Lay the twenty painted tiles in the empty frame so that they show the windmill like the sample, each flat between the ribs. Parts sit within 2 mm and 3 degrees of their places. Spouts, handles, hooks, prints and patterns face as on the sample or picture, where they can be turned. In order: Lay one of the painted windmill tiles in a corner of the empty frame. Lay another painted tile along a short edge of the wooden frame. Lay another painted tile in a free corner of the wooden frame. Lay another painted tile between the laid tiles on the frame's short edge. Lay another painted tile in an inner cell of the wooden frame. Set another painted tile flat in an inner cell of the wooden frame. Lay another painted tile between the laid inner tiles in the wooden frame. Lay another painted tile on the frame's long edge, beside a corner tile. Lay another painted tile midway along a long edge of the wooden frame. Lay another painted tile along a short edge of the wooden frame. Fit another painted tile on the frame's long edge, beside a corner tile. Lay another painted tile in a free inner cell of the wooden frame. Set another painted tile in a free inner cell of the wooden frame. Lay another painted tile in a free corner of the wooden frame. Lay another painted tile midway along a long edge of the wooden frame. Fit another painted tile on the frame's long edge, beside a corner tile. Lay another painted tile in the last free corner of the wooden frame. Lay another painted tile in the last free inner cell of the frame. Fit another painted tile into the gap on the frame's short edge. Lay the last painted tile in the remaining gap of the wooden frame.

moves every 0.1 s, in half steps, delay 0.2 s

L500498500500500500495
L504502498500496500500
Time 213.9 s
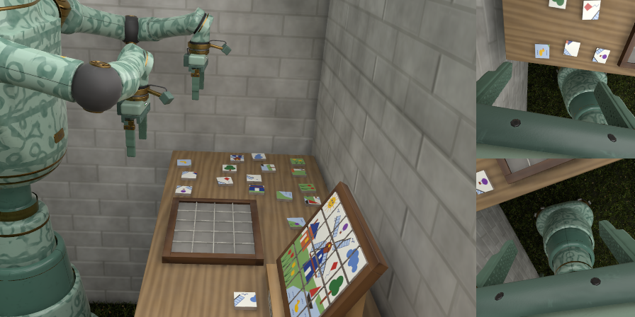C524 R440629544500600501493501400110e436569470 L473617629500600500494500400110e413577666

L508506496500492500487
R498498499 L517524489500484500500
L530550484500474500486
L539584478500466500500
R500500500 L544612477500462500487
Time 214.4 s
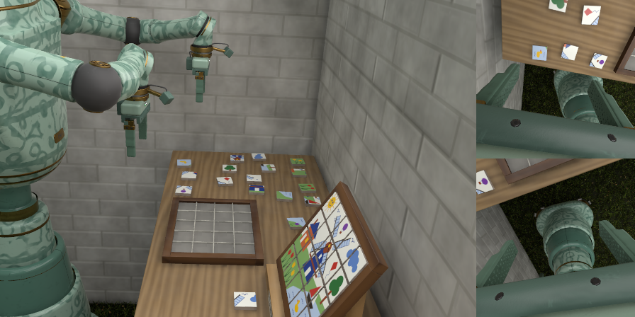C524 R440629544500600501493501400110e436569470 L477622627500600500506500400078e416579663

L546628475499462497500
L546634475499462497495
L543620476499462497500
L539600478501466498500
L530570484501474498500
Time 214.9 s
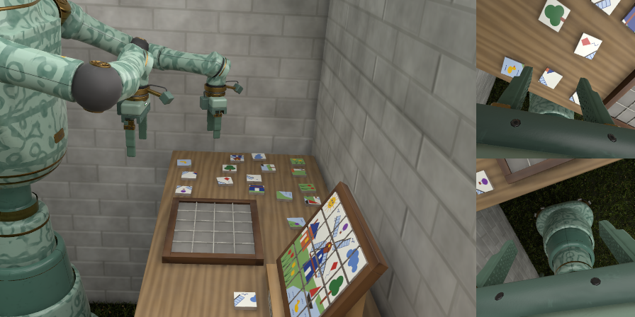C524 R440629544500600501493501400110e436569470 L488654621499600500539500408060e422594648

L518542491501484498500
L509518497501492496500
L504504498
hold
L500500500500500500500
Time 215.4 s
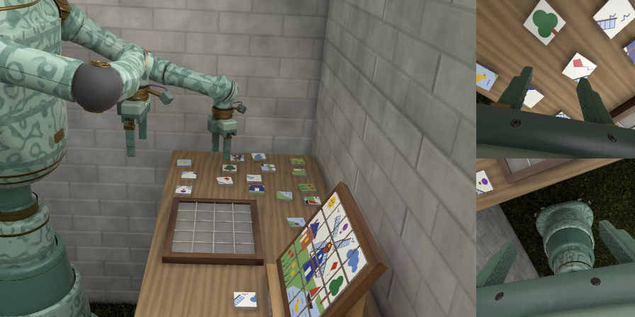C524 R440629544500600501493501400110e436569470 L493665618500600500551500414060e425597639

hold
L498498499
hold
hold
L500498500
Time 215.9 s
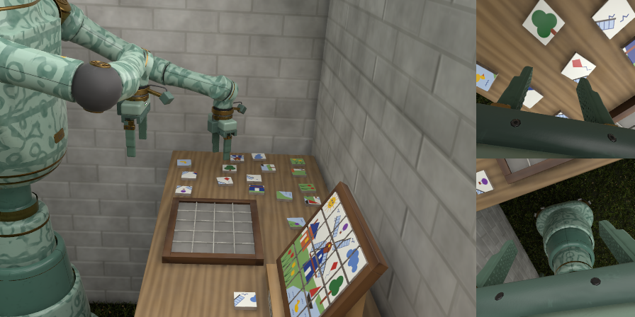C524 R440629544500600501493501400110e436569470 L493665618500600500551500414060e425597639

R500498500e503500499 Le499510502
Re506502499 Le500516507
R498498499e508506498 L498498499e501520513
R498496499e510508499 Le503522517
Re512508501 Le504526519
Re513508502 Le506528521
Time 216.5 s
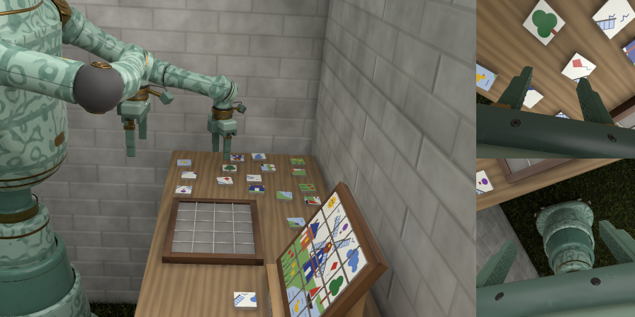C524 R440629543500600501493501400110e437570470 L493664618500600500551500414060e425601642

Re513508502 Le507528519
Re512510501 L499498502e508528517
Re512508501 L499498502e506526516
R499500502e511508502 Le507524514
Re509508501 L500502500e507520512
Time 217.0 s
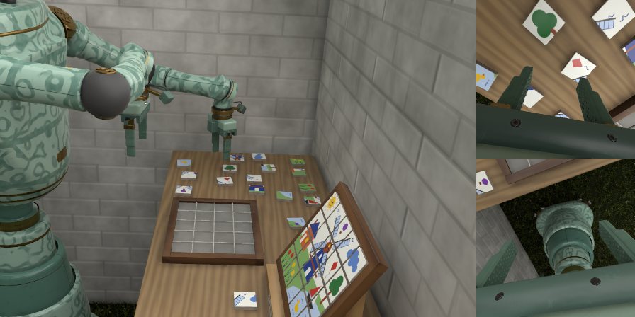C524 R440629543500600501494501400110e441573470 L493664618500600500551500414060e426609647

Re507506500 Le506514509
R500502500 L498500499
R498502499e503502499 Le503506502
R498500499e501502498
hold
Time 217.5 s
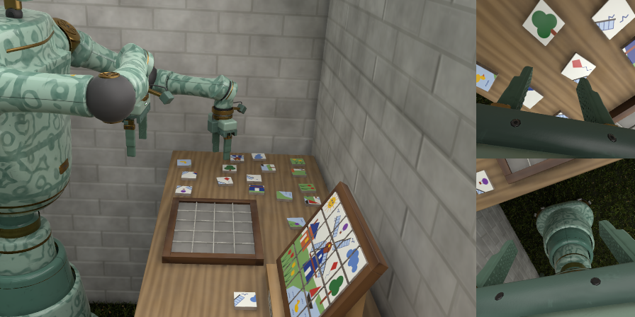C524 R440629544500600501493501400110e442574470 L493664618500600500551500414060e427612649

hold
hold
R496494495500500500495 L499498504
R492482487500500500482 L499494512
R483458472 L501486527
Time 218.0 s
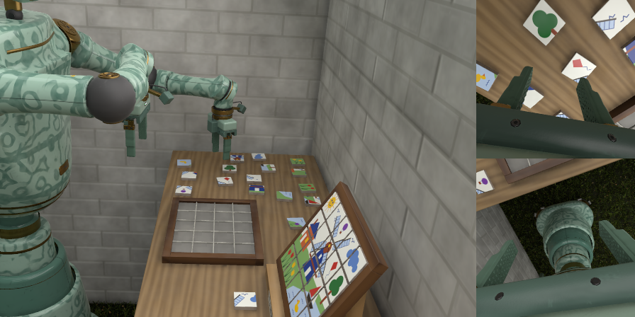C524 R440629543500600501493501400110e442574470 L493664618500600500551500414060e428612649

R475436459500500500486 L502480540
R467416449e477436451 L503478553
R462410441499500502487 L504482563
R460428437 L503492560
R462454438497500501495 L503502553
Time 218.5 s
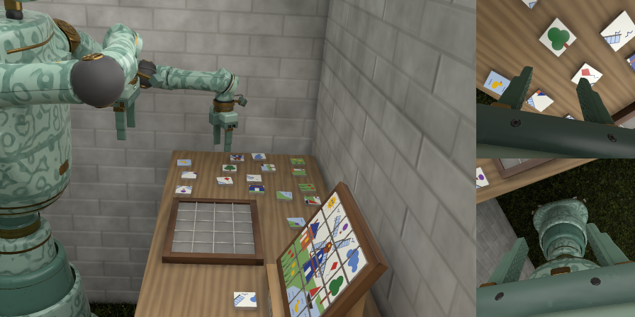C524 R433612532501600501493501400065e437560459 L494660630500600500551500414060e426609654

R472480452 L503506536
R483494472 L501506520
R492500487 L500504507
hold
R498500499
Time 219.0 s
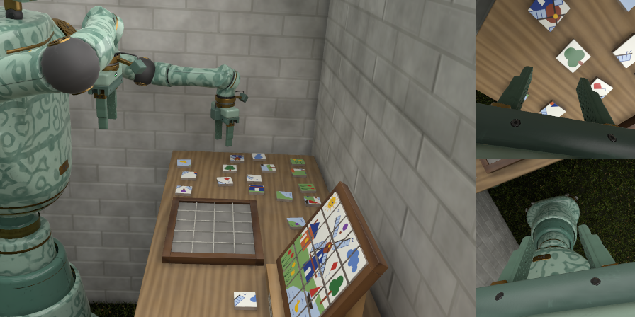C524 R427606522501600500493500400060e431554449 L494661638500600500551500414060e424608655

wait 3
B501500499
B503501496
B507501492
B511502487
B515502483
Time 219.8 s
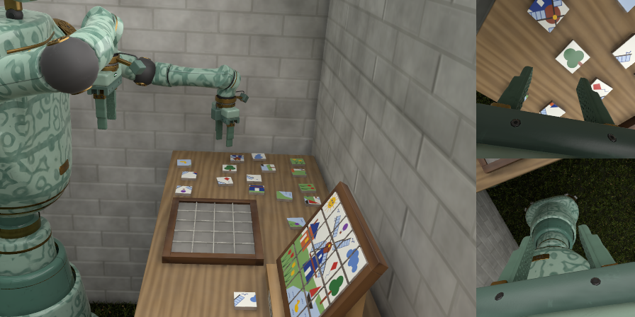C524 R428606522500600500493500400060e431554449 L495661637500600500551500414060e425608655

L500500500 B518502479
B521503476
B523503473
B525503471
B526503470
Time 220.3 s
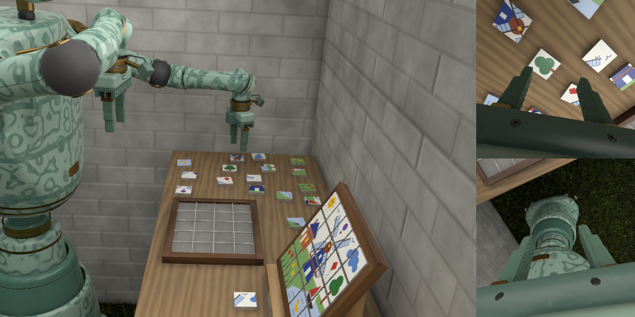C524 R435606517500600500486500401060e434554443 L511661627500600500544500410060e445608649

B526504469
B526504469
B525503470
B524503472
B523503474
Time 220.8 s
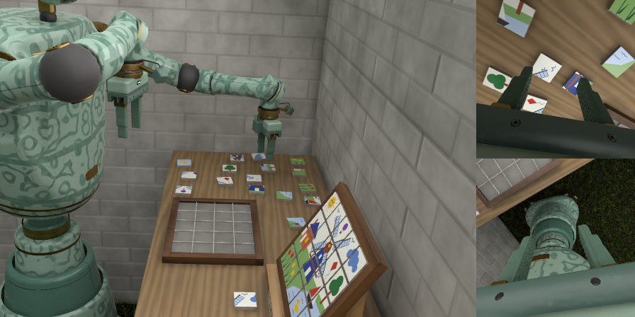C524 R445606509500600500475500403060e435554435 L533661610500600500534500406060e469608639

B520503477
B517502480
B514502484
B511502488
B507501492
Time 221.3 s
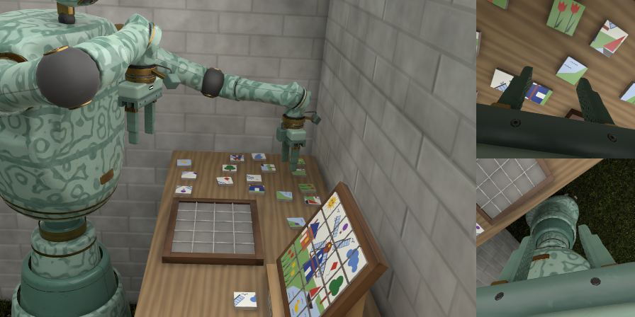C524 R452606501500600500466500406060e436554430 L548661594500600500526500403060e487608630

hold
hold
hold
hold
hold
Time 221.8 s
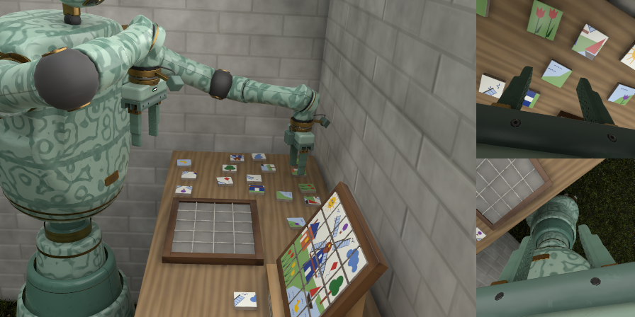C524 R454606499500600500465500406060e436554429 L552661591500600500524500403060e490608628

hold
hold
L496496507500496500500
L493496517500490500500
L487494537500478500500
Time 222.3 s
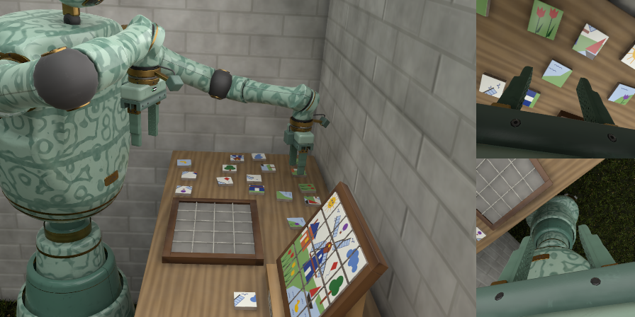C524 R453606499500600500465500406060e436554429 L551661591500600500524500403060e489608629

L479494556500466500500
L472496578500454500500
L465502592499446502500
L463510598499442502500
L464516601500442500500
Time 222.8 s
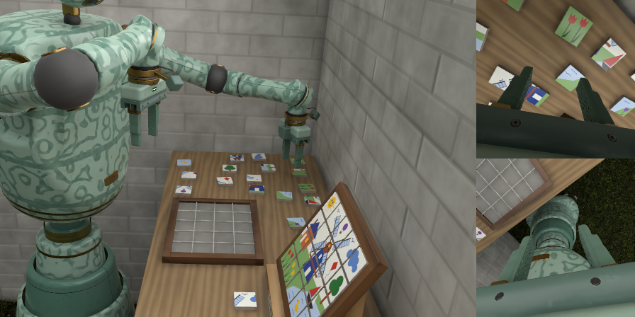C524 R454606499500600500465500406060e436554429 L548660602501600500546500411060e485606638

L464520601500442500500
L465520599499440502500
L465522599499440502500
L464524601502442501500
L463526598502442501500
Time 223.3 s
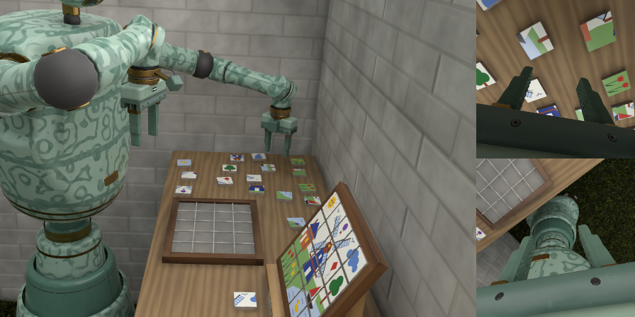C524 R453606499500600500465500406060e436554429 L538664628500600500585499448060e472598655

L464526594500444500500
L469526583500450500500
L474522567500460500500
L484516545500474500500
L491508525500486500500
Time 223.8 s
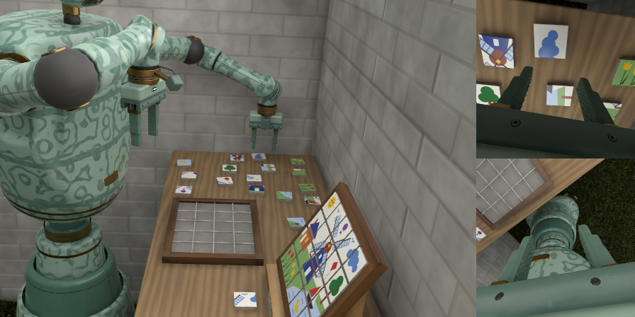C524 R453606499500600500465500406060e436554429 L529672655500600500600500500060e462589664

L495504511
hold
hold
hold
L498510499
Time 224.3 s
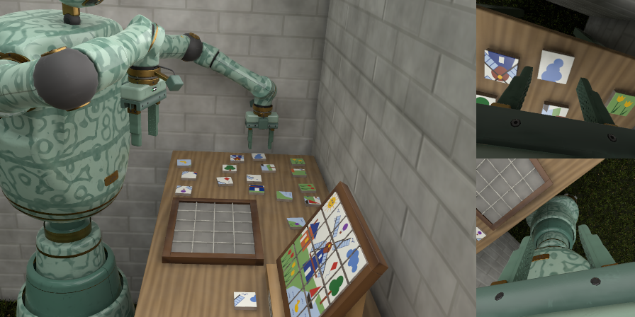C524 R454606499500600500465500406060e436554429 L527674660500600500600500509060e462588664

L497522501502498501500
L497528501
L499526502500500500500
L499522502
L498518499
L500510500
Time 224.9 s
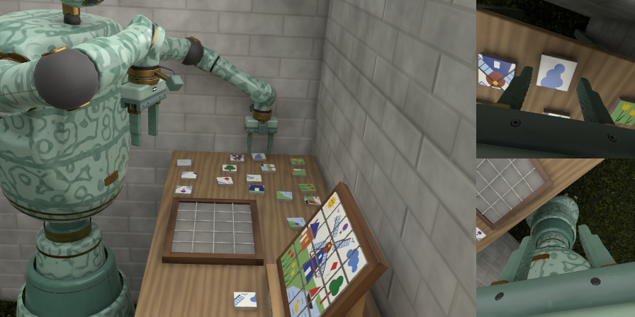C524 R454606499500600500465500406060e436554429 L527679660500600500600500510060e462592663

L500506500
hold
L500500500500500500484
L500498500
hold
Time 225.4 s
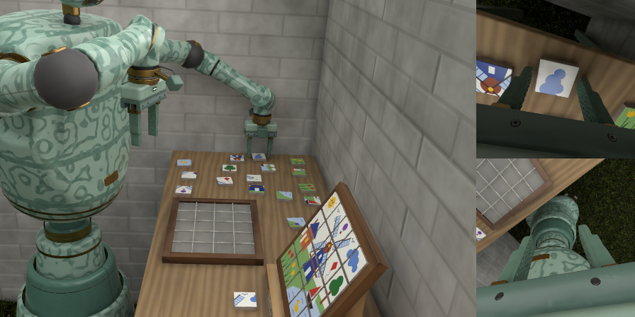C524 R454606499500600500465500406060e436554429 L527682660500600500600500510060e463593662

hold
L498496499
L498484499500500500495
L498472499
L499462494500504500500
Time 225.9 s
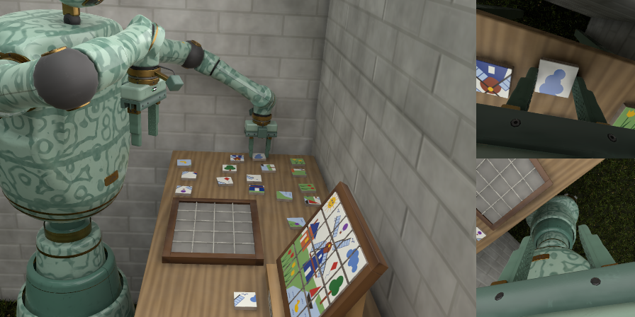C524 R454606499500600500465500406060e436554429 L527682660500600500600500510047e463593662

L498460484500510500500
L497468462500524500500
L493476438499536502500
L491482417499550502500
L490486404500558500500
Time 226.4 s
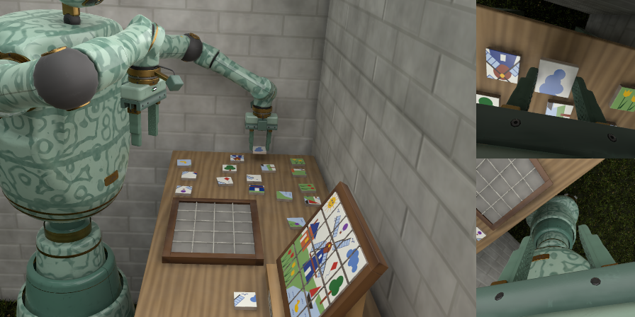C524 R453606499500600500465500406060e436554429 L527673656500600500600500501047e462588664

L490490397498562499500
L489492394498564499500
L489492394499564502500
L490494392499564502500
L490496392498564499500
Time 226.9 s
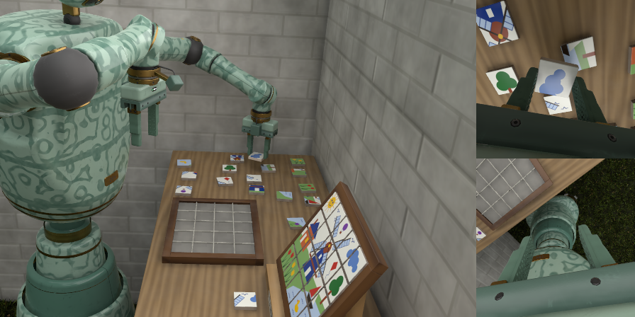C524 R453606499500600500465500406060e436554429 L524670629500600500584500446047e465593661

L487496393498566499500
L487496393498566499500
L489496394500564500500
L489498394500564500500
L489498394500564500500
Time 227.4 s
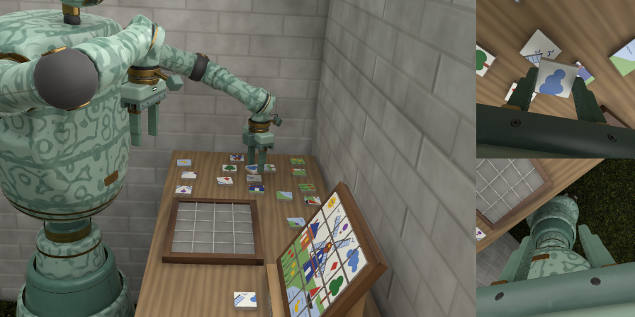C524 R453606499500600500465500406060e436554429 L521669600500600500540500408047e473606651

L488498391498564499500
L488498391498564499500
L489498394498564499500
L489500394500564500500
L489500394500564500500
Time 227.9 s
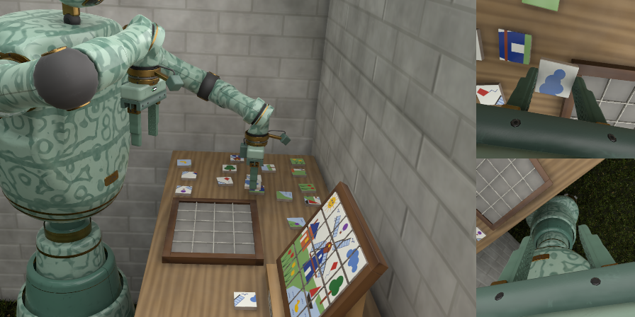C524 R454606499500600500465500406060e436554429 L519669572500600500482500402047e483616632

L489500394498564499500e522526409
L489500394498564499500e516524407
L489502394498564499500e512518402
L489504394498564499500e509512400
L487504393498564499500e502510400
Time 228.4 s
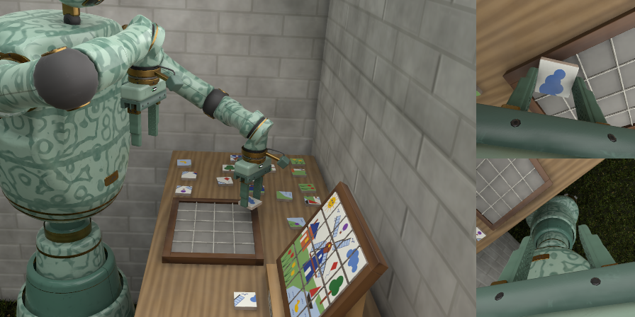C524 R454606499500600500465500406060e436554429 L516670547499600500434500425047e488621613

L489506394498562499500
L490508400498560499500
L491508412498554499500
L493506428498544499500
L495506453498530499500
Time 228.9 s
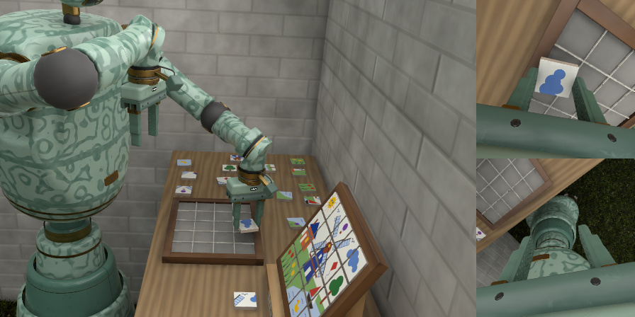C524 R454606499500600500465500406060e436554429 L513672519499600500404499473047e488623586

L498504474498516499500
L499502490498506499500
hold
hold
hold
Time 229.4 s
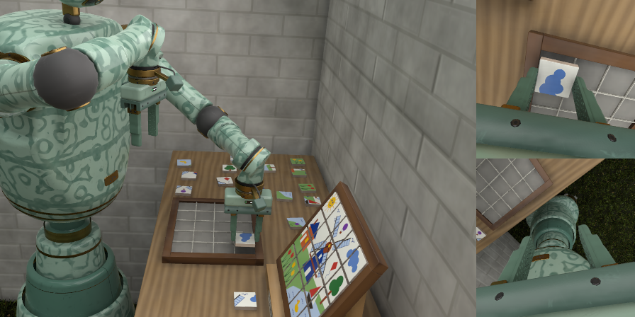C524 R454606499500600500465500406060e436554429 L512673508500600500400500497047e487621575

L500508500
L500518500501500498500
L500520500
L500516500
L500512500
L500510500
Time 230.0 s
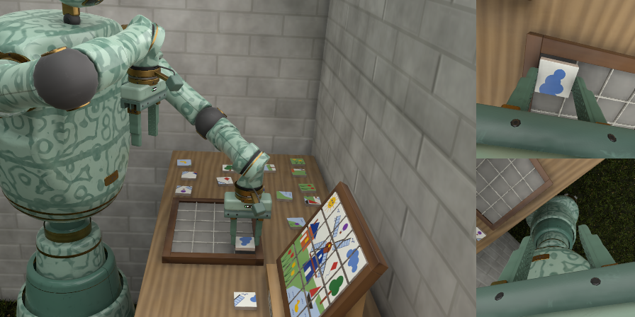C524 R454606499500600500465500406060e436554429 L513676508500600500400500497047e486622574

L501506498
L500506500
hold
L499500502500500500513
hold
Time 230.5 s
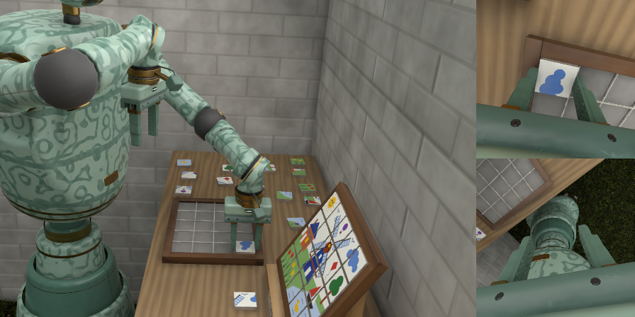C524 R454606499500600500465500406060e436554429 L513679507500600500400500497047e485623574

L500500500
hold
hold
L500494500
L499488502
L501482510
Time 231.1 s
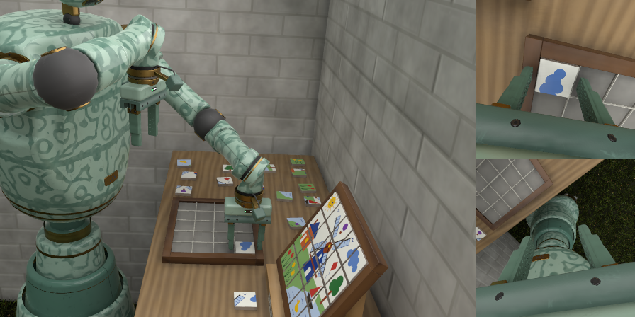C524 R453606499500600500465500406060e436554429 L513679507500600500400500497060e485623574

L503480521
L506480545
L512482573500498500500
L515486599
L519488616
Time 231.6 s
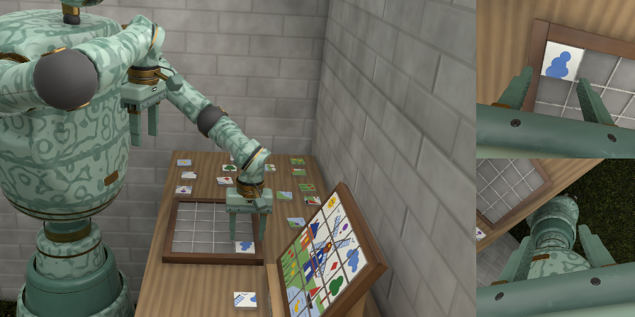C524 R454606499500600500465500406060e436554429 L514674514501600500400501497060e487623579

L521490627502498501500
L522494630e492498613
L522496630501498503500e483494609
L519496630e478488605
L520496631
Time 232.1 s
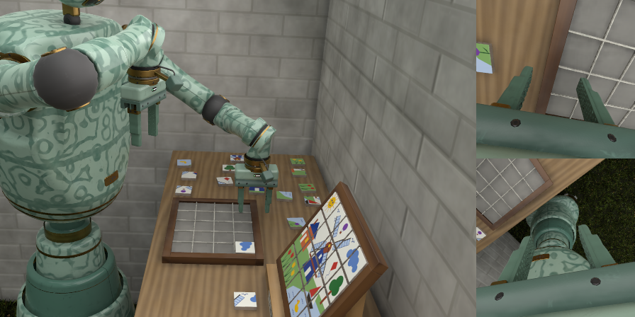C524 R454606499500600500465500406060e436554429 L520672548500600500400500496060e487623612

L522500630500498500500
L523500628
L520500629
L520500629502498501500
L522502630
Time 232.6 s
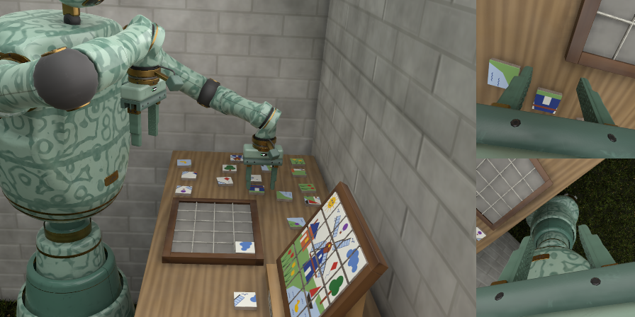C524 R454606499500600500465500406060e436554429 L525671582500600499400500494060e479616638

L523504628500498500500
L521506627
L521508627501498498500
L520510621
L517510608502498501500
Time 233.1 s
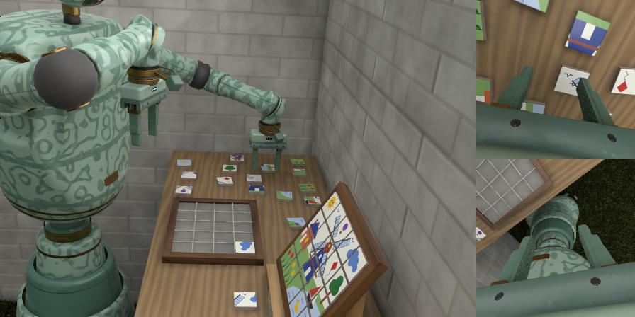C524 R453606499500600500465500406060e436554429 L531672616500600499400500493060e470606653

L514510587e485494512
L510508557
L503506531
L501502513
L499500504501500498500
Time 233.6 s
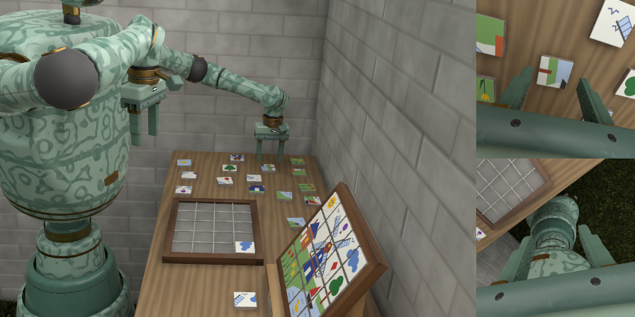C524 R454606499500600500465500406060e436554429 L534675635499600500400499492060e467604656

hold
hold
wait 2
L498506499
L499516497
L499522497
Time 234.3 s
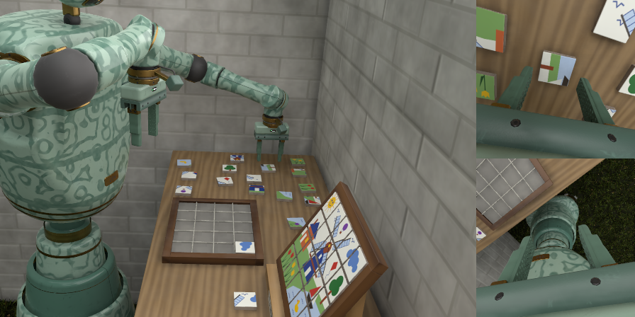C524 R454606499500600500465500406060e436554429 L534675636500600500400500492060e467604656

L498524499
L497522501
L498518499
L498510499
L500506500
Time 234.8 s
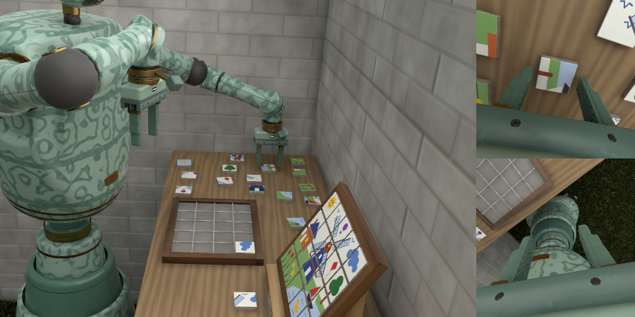C524 R454606499500600500465500406060e436554429 L534681636500600500400500492060e467607655

hold
L500500500500500500484
hold
hold
hold
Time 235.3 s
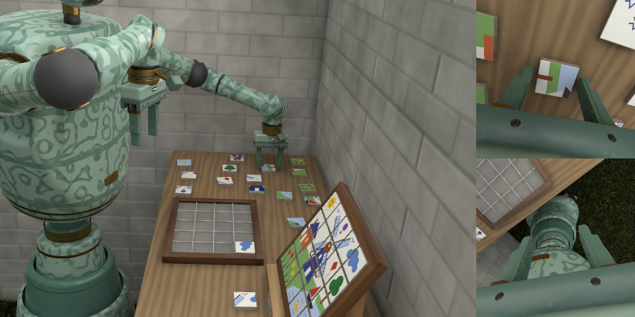C524 R454606499500600500465500406060e436554429 L534682636500600500400500492052e467608654

L497496501
L497484501500500500495
L498472499
L497462491
L493460481
L483466460
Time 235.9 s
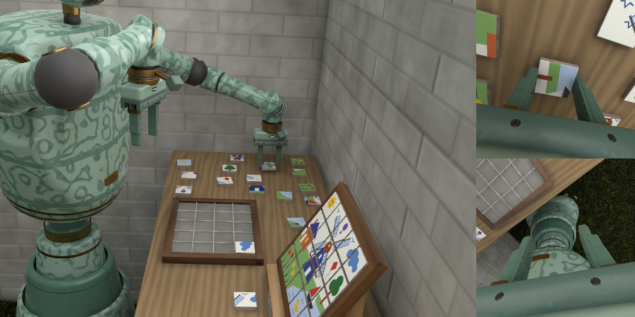C524 R454606499500600500465500406060e436554429 L534678636500600500400500492047e467605656

L474474435
L466482410500502500500
L462486395
L457490387499502502500
L455492383
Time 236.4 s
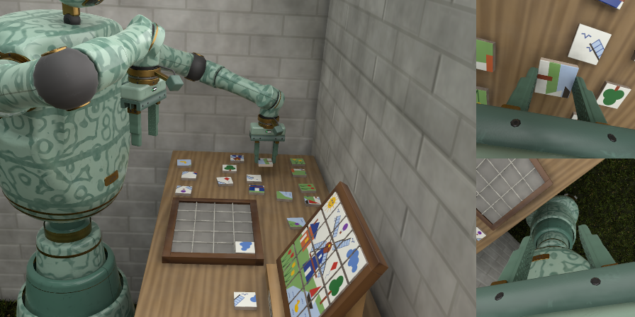C524 R453606499500600500465500406060e436554429 L529671623500600501400501492047e467603657

L455494381499502502500
L456496382
L457496385
L457498385500502500500
L457498385e531544429
